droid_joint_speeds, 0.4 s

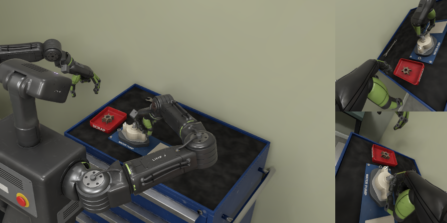R joints 101 35 -103 95 100 -45 -2, 516 -47 1019, -1 0 -100, 50 87 -1, 1, tips 18 34 106, 24 57 107, 6 43 72, -10 41 64, -21 39 57. L joints 116 62 -106 109 95 -57 16, 494 228 1103, 0 -1 -100, -85 53 0, 73, tips 15 -3 124, 24 -90 125, 7 -91 125, -10 -40 66, -22 -39 60. Torso joints 451. Base. Camera -595 -804 2111, 69 41 -59, 55 -84 6

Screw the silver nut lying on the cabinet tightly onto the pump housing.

[0.33, -0.16, -0.35, 0.40, -1.16, -0.22, 2.41, 1.00, 0.000, -0.009, 0.007, 0.000, 0.006, 0.007, 0.000, 0.000, -0.011, 0.000, 0.000, -0.013, 0.002, 0.003, -0.003, 0.01, -0.01, 0.01, -0.01, 0.01, -0.01, -0.01, 0.25, 0.000, 0.000, 0.000, 0.000, 0.000, 0.000, 0.000, 0.000, 0.000, 0.000, 0.000, 0.000, 0.000, 0.000, 0.000, -0.006, 0.000, 0.000, 0.000]
